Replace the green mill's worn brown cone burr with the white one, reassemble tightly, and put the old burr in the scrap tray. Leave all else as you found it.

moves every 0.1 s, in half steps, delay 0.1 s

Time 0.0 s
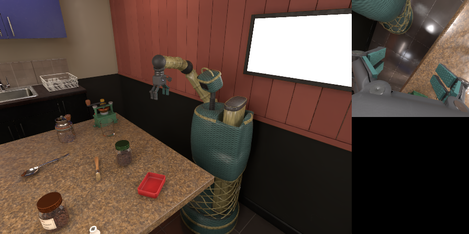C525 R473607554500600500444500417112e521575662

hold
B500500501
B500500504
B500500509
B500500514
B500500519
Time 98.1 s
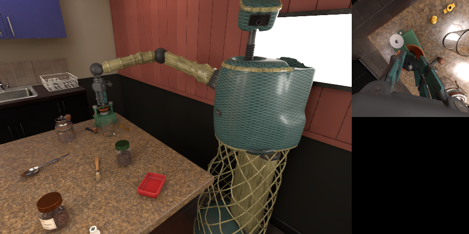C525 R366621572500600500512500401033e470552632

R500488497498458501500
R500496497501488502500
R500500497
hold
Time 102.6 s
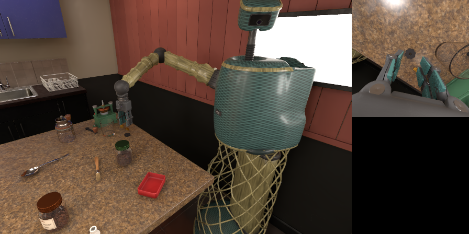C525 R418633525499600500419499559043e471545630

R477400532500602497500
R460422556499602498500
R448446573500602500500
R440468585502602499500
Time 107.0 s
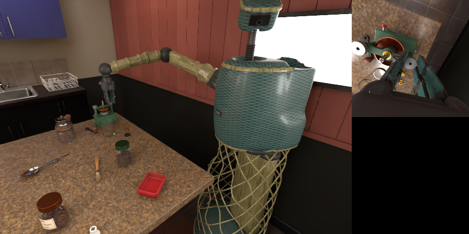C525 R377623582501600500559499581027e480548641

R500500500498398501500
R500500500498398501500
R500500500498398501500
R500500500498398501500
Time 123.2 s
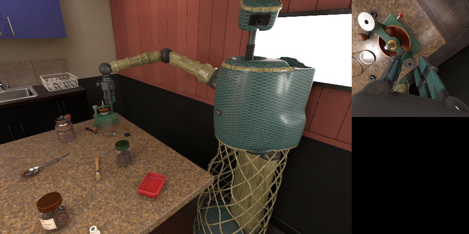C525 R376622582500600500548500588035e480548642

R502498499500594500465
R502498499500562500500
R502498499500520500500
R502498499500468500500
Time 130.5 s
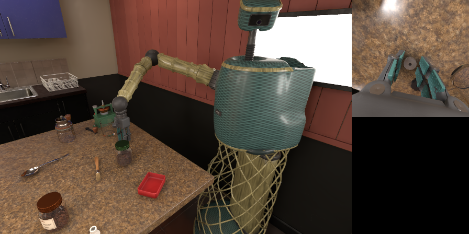C525 R418658507500600500418500557040e457549609

R502454499500502500503e509488511
R502426499500518500500
R502406499500536500500
R500392500502558499500
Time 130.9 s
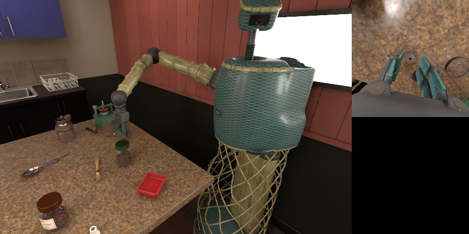C525 R418644507500600500426500567043e460543611

R497390503502576499500
R483394514500584500500
R466404531500584500500
R445428550502584499500
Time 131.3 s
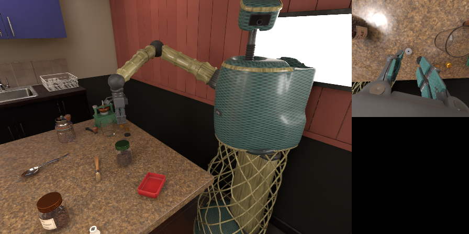C525 R414621510499600500476500597043e466532615

R428452564502584499500e518488519
R420472570500584500500
R417484573500584500500
R418488574500584500500
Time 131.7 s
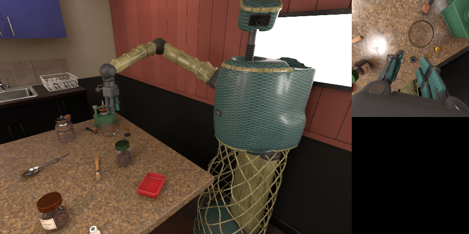C525 R397614525500600500539500592043e469530618

R417486573501584502500
R417486573503584500500
R416488574503584500500
R416488574501584502500
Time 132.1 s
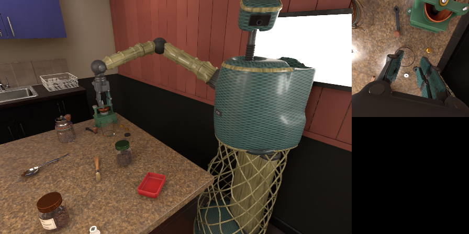C525 R379611541501600500586499552043e469529617

R417488575501586502500
R418486574501586502500
R422490569501584502500
R433506557501584502500e480512475
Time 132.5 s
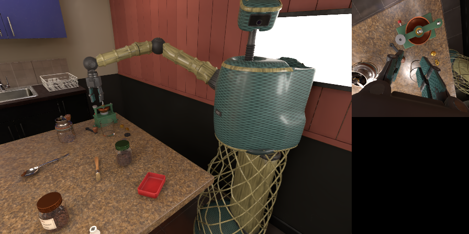C525 R361608557501600499600499490043e466529612

R450524543501580502500e481516480
R474538521501566502500e486514486
R494542505501548502500
R502526499501526502500
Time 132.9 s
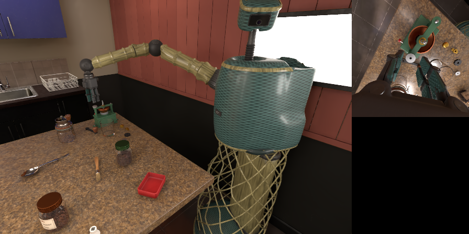C525 R354616563500600499583499444043e463533609

R503508497
hold
hold
R500512500500512500500
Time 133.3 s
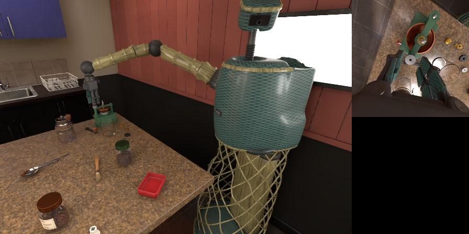C525 R355617563500600500580500441043e463533609

R500524500500526500500
R502528499500530500500
R503522497500526500500
R502512499500516500500
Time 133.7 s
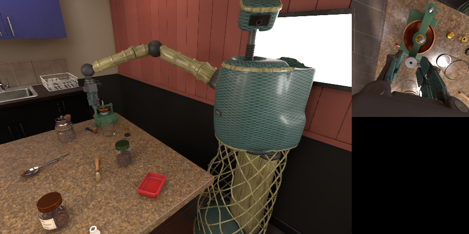C525 R355622563500600500567500426043e462534609

R502504499
hold
R502498499500498500460
R502498499500500500460
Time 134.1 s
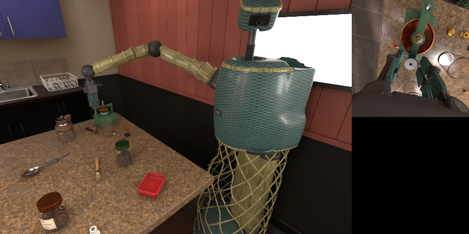C525 R355623563500600500566500425042e462534608

R502498499500500500460
R500498500501500502472
R500498500501494502500
R500498500501460502500
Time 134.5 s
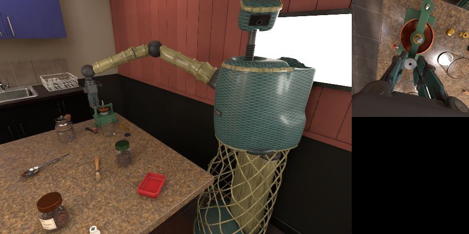C525 R355623563500600499567500426027e462534609

R500498500501424502500
R500498500501404502500
R500498500501396502500
R500498500501394502500
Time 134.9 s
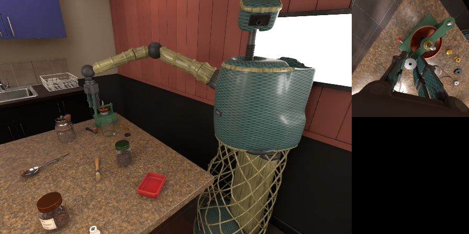C525 R355623563501600500598499482027e462537611

R502498499501394502500
R502498499501394502500e500524516
R502498499500392503500
R502498499500392503500
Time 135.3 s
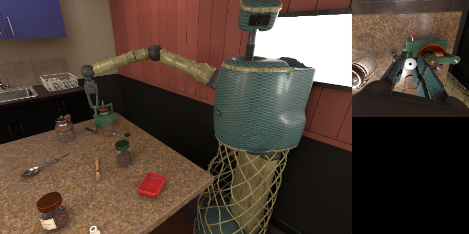C525 R355623562501600500582499558027e461542613

R502498499500394503500
R503498500498396501500
R503498500498396501500
R503498500498396501500
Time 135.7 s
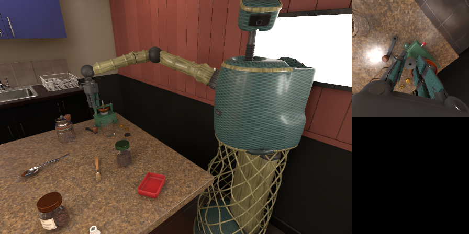C525 R354623562501600501517499599027e461545615

R503498500498398501500
R503498500498398501500
R503498500498398501500
R503498500498398501500
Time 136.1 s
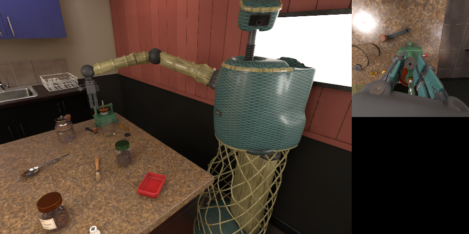C525 R355623562500600501444499583027e461548616

R501498502500398500500
R501498502500398500500
R501498502500398500500
R501498502500398500500
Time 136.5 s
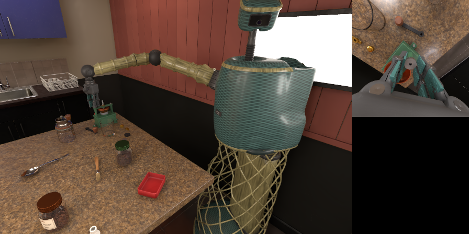C525 R355623562500600500402500521027e461550618

R501498502500398500500
R501498502500398500500
R501498502500398500500
R501498502502398499500
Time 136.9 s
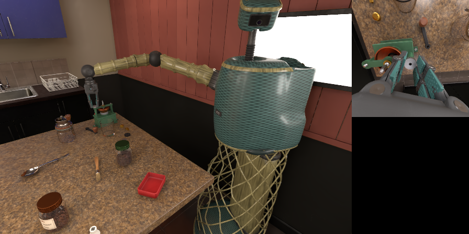C525 R355623562500600500415500448027e461553618

R501498502502398499500
R501498502500398500500
R500498500500398500500
R500498500501398502500e499518506
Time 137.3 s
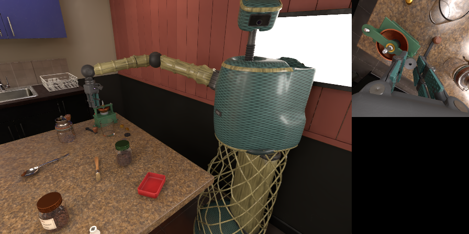C525 R355623562500600500474500403027e461554619

R500498500501400502500
R500498500501432502500e498516504
R502498499501472502500
hold
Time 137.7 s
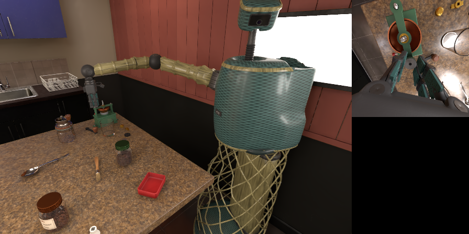C525 R355623562500600500523500403027e461558620

hold
R502498499501500502510
R502498499501504502508
R502498499501536502500
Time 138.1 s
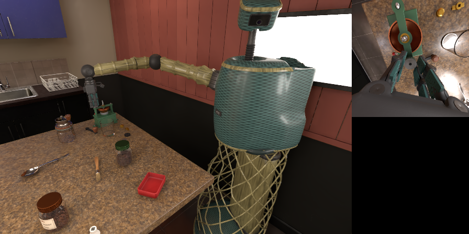C525 R355622562500600500522500403035e461558620

R500500497500572500500
R500498497500592500500e499482493
R500498497500600500500e500454484
R502496499500602500500e504436479
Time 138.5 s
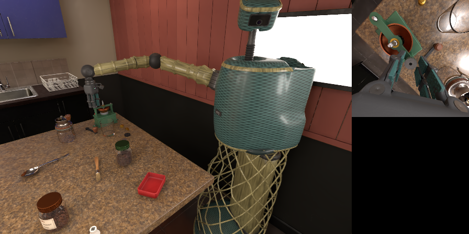C525 R355623562500600500461500408035e461553618

R502496499500602500500
R502496499500602500500
R500500500500606500500
R500500500500608500500
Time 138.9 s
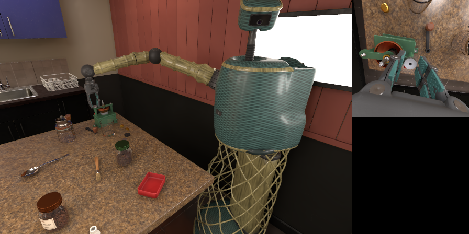C525 R355623562500600500408500461035e461546616

R502498499500606500500
R503496497500606500500
R503498497500606500500
R500498497500606500500
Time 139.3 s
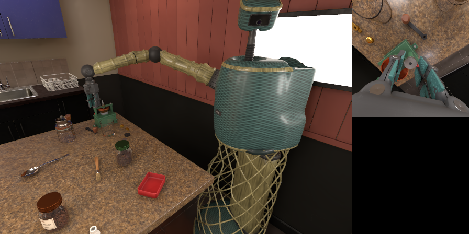C525 R355622562500600500408500538035e462543614

R500500500500608500500
R500498500500608500500
R502498499500606500500
R503496497500606500500
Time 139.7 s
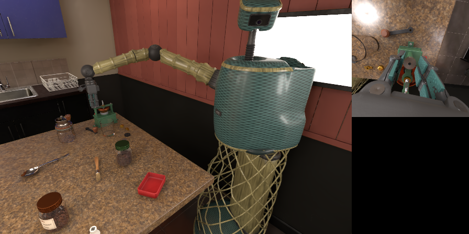C525 R354623563500600500463500593035e462540612

R502498499500608500500
R502498499500608500500e502474483
R502498499500606500500
R500498497500606500500
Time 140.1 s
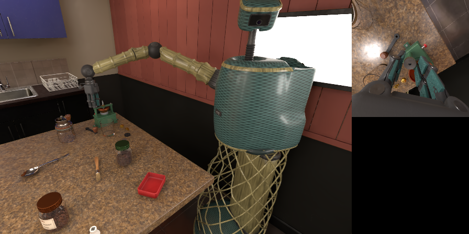C525 R355623563500600500541500591035e462535609

R502498499500606500500
R502498499500604500465
R502498499500574500500
hold
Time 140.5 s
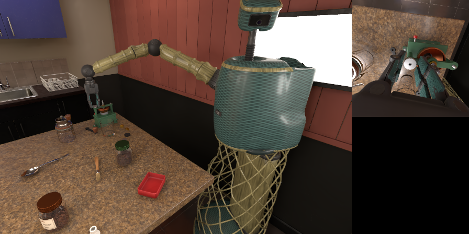C525 R355623562500600500590500543028e462531606

R500498500502478499500
R500498500502434499500
R500498500501406502500
R500498500500396500500
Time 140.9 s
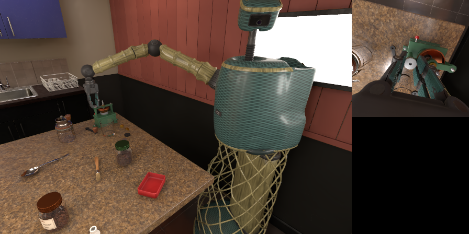C525 R355623562500600500567500574027e462533608

R500498500500392500500
R500498500500392500500
R502498499501392502500
R502498499501390502500
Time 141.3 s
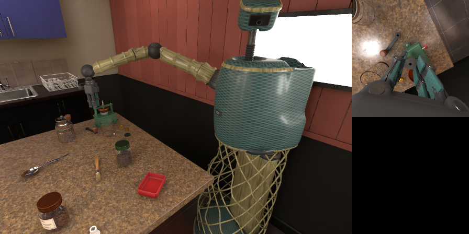C525 R355623562500600500494500600027e462538611

R500498500500392500500
R502498499500394500500
R500498500500394500500
R500498500500392500500
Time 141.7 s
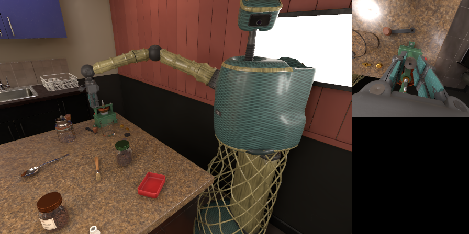C525 R355622562500600500425500566027e462542614

R500498500500392500500
R500498500500394500500
R500498500500394500500
R500498500500394500500
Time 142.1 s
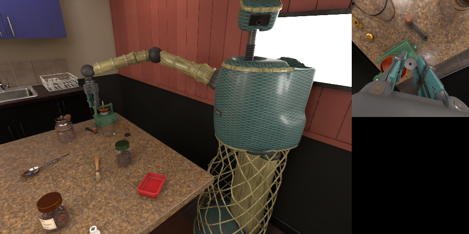C525 R355622562500600500400500492027e461546615

R500498500500396500500
R500498500500398500500
R500498500500398500500
R502498499500398500500
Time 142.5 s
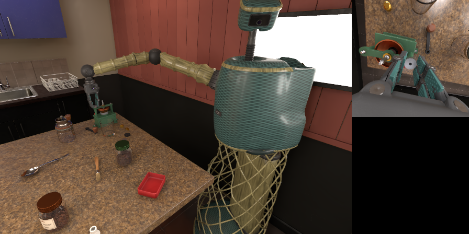C525 R355622562500600500434501425027e461549616

R502498499500398500500
R502498499500398500500e497536513
R502498499500398500500e497548515
R502498499500418500500
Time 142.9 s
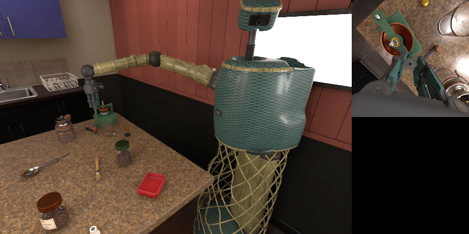C525 R355622562500600501504501400027e461555619

R502498499500458500500
R502498499500488500500
hold
hold
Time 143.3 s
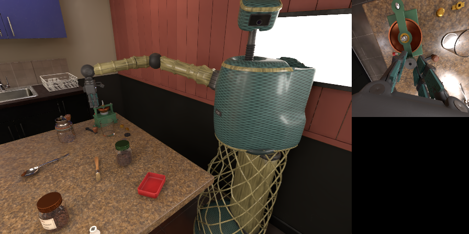C525 R355622562500600500523500403027e461556619

R502498499500498500510
R502498499500502500507
R502498499500536500500
R500500497500574500500
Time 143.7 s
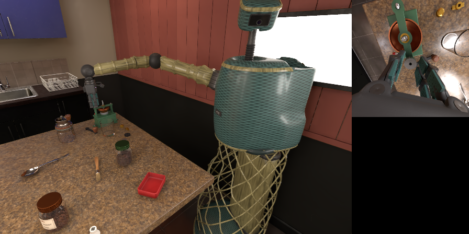C525 R355622562500600500513500401034e461556619

R502500496500594500500e503460487
R502498499500602500500e502436477
R502492499498606501500
R503496497500608500500e501474489
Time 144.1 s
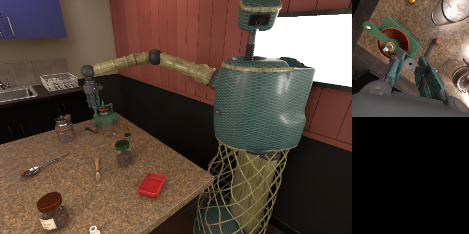C525 R355622562500600500443500418034e461547616

R501500502500608500500
R497500500500606500500
R500500497500606500500
R502496496500608500500
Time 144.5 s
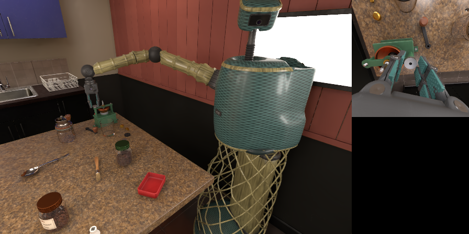C525 R354623562500600500401500484034e462543614

R502496499500608500500
R503498500500606500500
R501500502500606500500
R500498497500606500500
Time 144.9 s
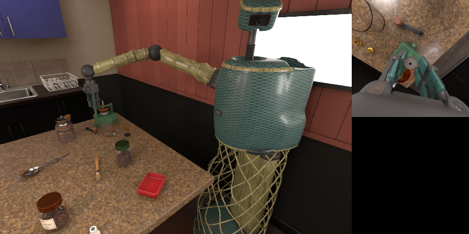C525 R355622563500600500420500559034e462540613

R500498497500606500500e500476484
R503498497500606500500
R502496499500608500500
R502498499500608500500
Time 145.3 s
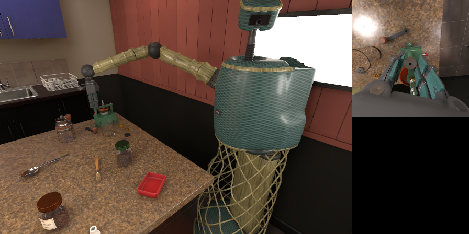C525 R355622562500600500487500599034e462535610

R500498500500606500500
R502498499500606500500
R502498499500606500500
R502498499500606500500e500474474
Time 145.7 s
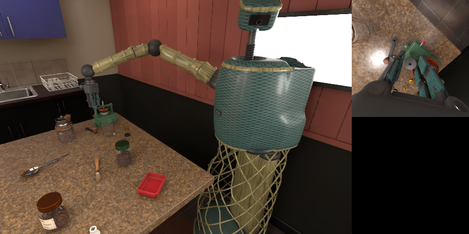C525 R355622563500600500561500579034e462531606

R500498497500600500466
R500498497500566500500
R502498499500520500500
R500498500500468500500
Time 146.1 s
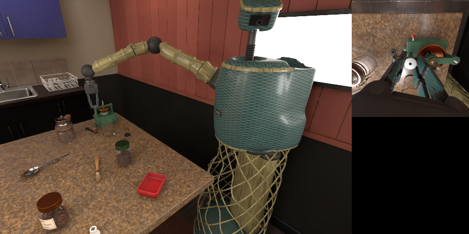C525 R355622562500600500591500542027e462527603

R500498500500426500500
R500498500500404500500
R500498500500394500500
R500498500500392500500
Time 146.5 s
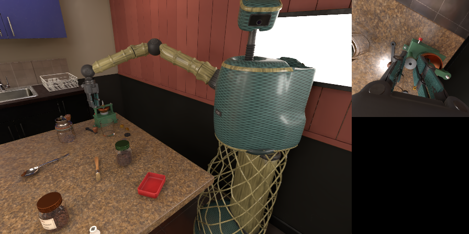C525 R355622562500600500548500588027e462532607

R502498499501392502500
R502498499501392502500
R502498499501392502500
R502498499501392502500
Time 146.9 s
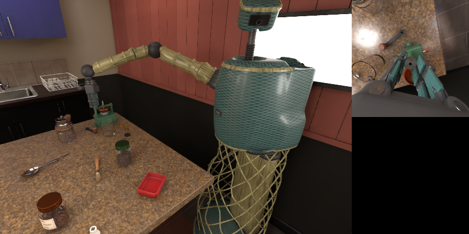C525 R355622562500600500471500596027e462537610

R502498499501392502500e499512508
R502498499501392502500
R502498499501394502500
R502498499501394502500e498528517
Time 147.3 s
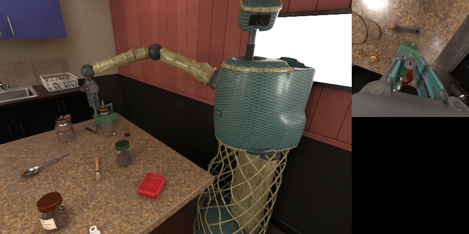C525 R355622562500600500411500545027e462540613

R502498499500394500500
R502498499498392501500
R502498499498392501500
R502498499500394500500
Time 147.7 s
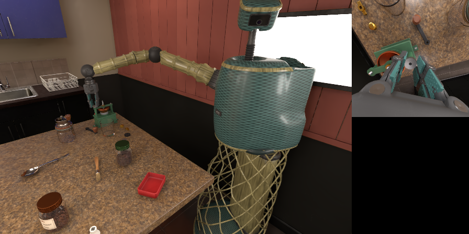C525 R355622562500600500405501468027e461545615

R502498499500396500500
R502498499498398501500
R502498499498398501500
R502498499500398500500
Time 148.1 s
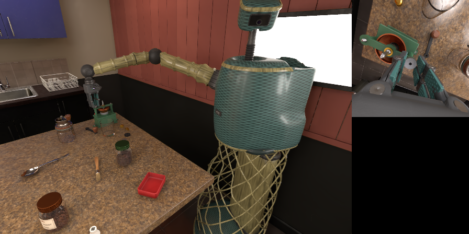C525 R355622562500600500454501411027e461548616

R502498499500398500500e499538514
R502498499498400501500e496558521
R502498499500428500500e500548516
R502498499500468500500
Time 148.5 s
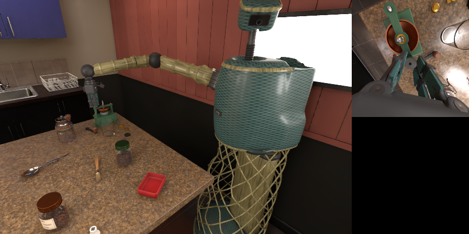C525 R355622562500600501520501402027e461557619

hold
hold
R502498499500500500510
R502498499500504500508
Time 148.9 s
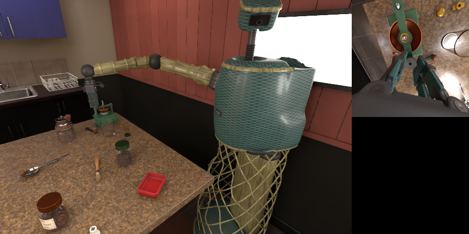C525 R355622562500600501524500403030e461557619

R502498499500536500500
R500498497500572500500
R500498497500592500500e502484496
R500500497500600500500e506454488
